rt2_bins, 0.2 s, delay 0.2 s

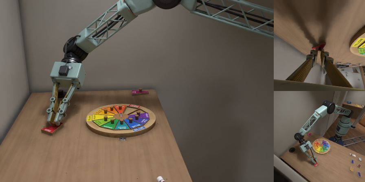R 872 595 45, -35 71 -61, -89 -45 -1, 13. Base. Camera -56 1311 577, 56 -75 -35, -80 -60 0

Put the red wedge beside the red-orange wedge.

0 126 123 140 129 128 107 255 128 128 128
